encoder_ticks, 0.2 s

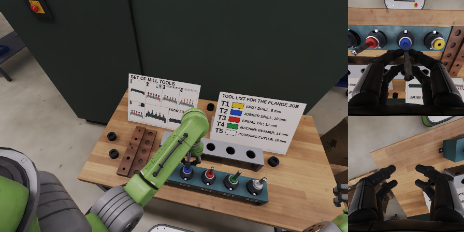R joints 52 -9 73 46 124 143 -1, 354 -544 239, 0 1 -100, 29 96 0, 40, tips 19 -28 147, 18 28 147, -18 28 146, -18 -28 146. L joints -29 -31 86 53 52 -137 -10, 408 19 219, 0 0 -100, 0 100 0, 5, tips 19 11 147, 18 -11 147, -18 -7 146, -18 4 146. Torso joints 841. Base. Camera 106 14 881, 60 13 -79, 21 -98 0
2638,1948,2879,2570,3459,3673,2033,40,19,-28,147,18,28,147,-18,28,146,-18,-28,146,1723,1690,3022,2653,2635,490,1935,5,19,11,147,18,-11,147,-18,-7,146,-18,4,146,841,0,0,2048

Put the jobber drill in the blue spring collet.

2638,1948,2879,2570,3459,3673,2033,40,19,-29,146,18,28,147,-18,29,146,-18,-28,146,1725,1689,3008,2662,2628,506,1923,0,19,4,144,18,-1,142,-18,0,143,-18,-2,143,841,0,0,2048
